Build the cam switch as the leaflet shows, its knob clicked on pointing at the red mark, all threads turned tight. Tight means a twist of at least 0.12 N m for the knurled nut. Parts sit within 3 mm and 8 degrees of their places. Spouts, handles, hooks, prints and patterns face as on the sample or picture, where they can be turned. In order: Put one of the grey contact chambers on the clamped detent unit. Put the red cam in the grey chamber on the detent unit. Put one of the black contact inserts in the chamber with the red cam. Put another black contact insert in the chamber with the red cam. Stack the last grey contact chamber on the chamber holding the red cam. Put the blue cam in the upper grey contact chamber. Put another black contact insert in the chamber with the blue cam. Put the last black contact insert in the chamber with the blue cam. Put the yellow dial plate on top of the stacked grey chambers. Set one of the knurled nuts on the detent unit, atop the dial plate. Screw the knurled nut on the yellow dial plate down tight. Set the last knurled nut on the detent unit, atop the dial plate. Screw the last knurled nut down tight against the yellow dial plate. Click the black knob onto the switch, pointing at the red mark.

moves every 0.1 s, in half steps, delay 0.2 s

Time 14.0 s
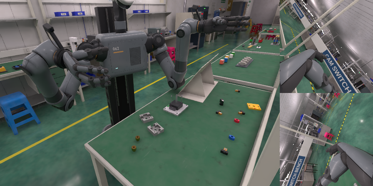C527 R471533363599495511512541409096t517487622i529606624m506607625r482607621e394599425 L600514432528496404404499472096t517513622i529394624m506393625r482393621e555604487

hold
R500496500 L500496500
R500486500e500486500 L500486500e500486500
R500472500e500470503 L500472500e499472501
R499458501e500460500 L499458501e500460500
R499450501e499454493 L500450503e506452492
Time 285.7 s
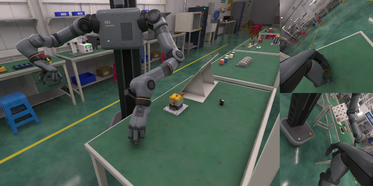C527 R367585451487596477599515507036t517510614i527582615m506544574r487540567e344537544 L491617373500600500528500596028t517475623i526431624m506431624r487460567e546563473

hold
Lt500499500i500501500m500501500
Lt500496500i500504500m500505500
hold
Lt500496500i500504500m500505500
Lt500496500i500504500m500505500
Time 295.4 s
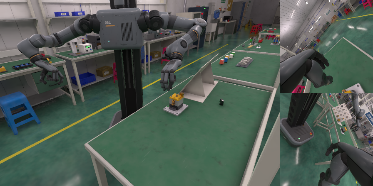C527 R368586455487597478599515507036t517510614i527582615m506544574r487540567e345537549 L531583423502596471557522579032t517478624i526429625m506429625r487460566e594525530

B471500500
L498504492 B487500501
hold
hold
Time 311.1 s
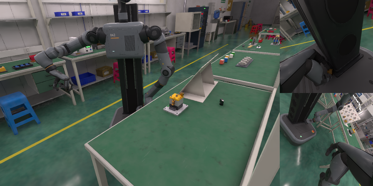C527 R369606474487596477599515507036t517510614i527582615m506544574r487540567e346558567 L492726571509596525597498475006t517471623i525441625m506456575r487459567e548602534

Lm500500497r500500497
Lt501494499i500505498
Lm500500497r500500497
Lt500495499m500500497r500500497
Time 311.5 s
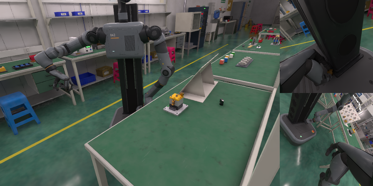C527 R369606474487596477599515507036t517510614i527582615m506544574r487540567e346558567 L492726571509596525597498475004t517470623i524444624m506456574r487459565e548601534

Lm500500497
L501500498m500500497r500500497
L499500494
L497500491
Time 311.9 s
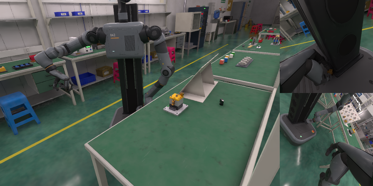C527 R369606474487596477599515507036t517510614i527582615m506544574r487540567e346558567 L492726570509596525597498475003t516469623i524444624m506456570r487459562e548601534

L495500487
L494500484
L494500481m500500499r500499500
L494500481t501499500i500501500
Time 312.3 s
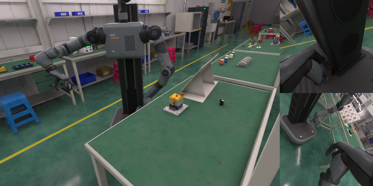C527 R369606474487596477599515507036t517510614i527582615m506544574r487540567e346558567 L492726568509596525597498475000t516467623i524446624m506456568r487459560e548601532

L493500478m500501500
L493500478t500503501i500495502m500501503r500501503
Lt500498501i500501502m500500508r500501507
L499500497
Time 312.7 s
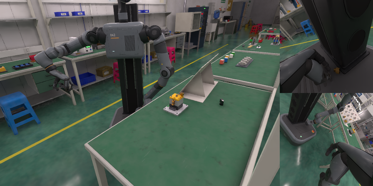C527 R369606474487596477599515507036t517510614i527582615m506544574r487540567e346558567 L490726564508596525597498475000t517466623i524447624m506456568r487458560e546601528

Lt500496500i500505499
Lt500495500i500504499m500500501r500500501
L498500496t500495500
L496500488
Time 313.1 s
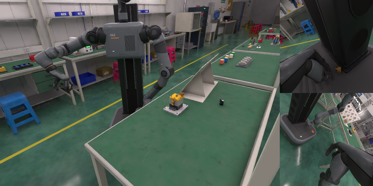C527 R369606474487596477599515507036t517510614i527582615m506544574r487540567e346558567 L490726563509596525597498475000t517463623i524449625m506456575r487459567e545601527

L494498484t500498499i500503499
L494498484t500495498i499506498m500500498r500500498
L496500488i499505498m500500497r500500497
L498500489m500500497
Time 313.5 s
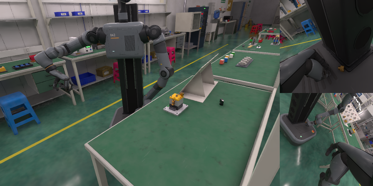C527 R369606474487596477599515507036t517510614i527582615m506544574r487540567e346558567 L489726560508596525597498475000t517461624i524449625m506456575r487460567e545601525

Lt501496499m500500497r500500497
Lt501496499i500501499
Lm500500499r500500499
Lt501497499i500499500m500500501r500500501
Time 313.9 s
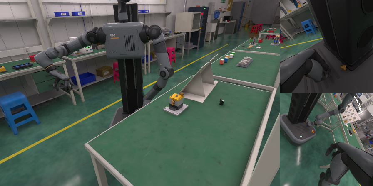C527 R369606474487596477599515507036t517510614i527582615m506544574r487540567e346558567 L488726558508596525597498475000t516462624i524452624m506456571r487459563e543601523

Lm500500502r500500502
Lr500500502
Lt501496499
hold
hold
hold
hold
hold
hold
hold
hold
Lt500497499
Li500498500
hold
hold
Li500499500
hold
Lm500500499r500500499
hold
hold
hold
hold
hold
hold
hold
hold
hold
hold
hold
Li500498500
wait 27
L502494504
L505488511t501502500i501492502m500500501r500500501
L510482521t500510500i501483503m500500502r500500502
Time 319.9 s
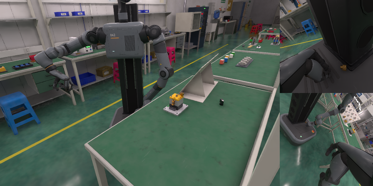C527 R369606474487596477599515507036t517510614i527582615m506544574r487540567e346558567 L488726558508596525597498475000t515462623i524452624m506456572r487459564e544601523

L514478529t500515500i502478502m500500503r500500503
L518482534t500513500i502482500
L520490535t501507500
L516498530i500496498
